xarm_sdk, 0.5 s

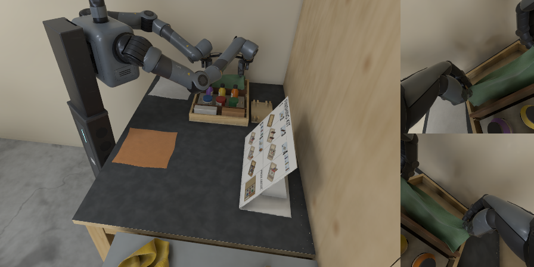R 693 -285 964, -2 2 -100, 73 68 0, 0, tips 18 45 121, 25 59 124, 6 55 124, -14 43 56. L 564 -146 965, 3 -2 -100, -74 -68 -1, 0, tips 17 -42 121, 25 -60 124, 6 -57 124, -14 -42 57. Base. Camera -438 -1140 1679, 53 56 -64, 73 -68 1
right.set_servo_cartesian([692.6, -284.8, 963.7, -179.8, -1.5, 132.7])
right.set_gripper_position(0)
right.move_thumb(17.6, 45.4, 121.3)
right.move_index(24.6, 58.6, 124.3)
right.move_middle(5.6, 55.1, 123.6)
right.move_ring(-13.6, 42.9, 56.2)
left.set_servo_cartesian([564.2, -145.7, 965.4, -179.7, -1.9, -47.4])
left.set_gripper_position(0)
left.move_thumb(17.4, -42.4, 121.5)
left.move_index(24.6, -59.7, 124.4)
left.move_middle(5.6, -56.6, 123.8)
left.move_ring(-13.5, -42.3, 56.8)
base.move(0.0, 0.0, 0.0)

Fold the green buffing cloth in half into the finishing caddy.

right.set_servo_cartesian([692.6, -284.1, 939.9, -179.8, -1.4, 132.7])
right.move_thumb(20.6, 65.2, 111.0)
right.move_index(23.6, 45.6, 119.3)
right.move_middle(5.6, 43.3, 117.6)
right.move_ring(-13.5, 43.0, 56.1)
left.set_servo_cartesian([564.6, -145.6, 942.3, -179.7, -2.0, -47.4])
left.set_gripper_position(3)
left.move_thumb(20.5, -63.7, 111.3)
left.move_index(23.7, -46.1, 119.2)
left.move_middle(5.6, -45.4, 118.4)
left.move_ring(-13.4, -42.4, 56.7)
base.move(-0.2, 0.0, 0.0)
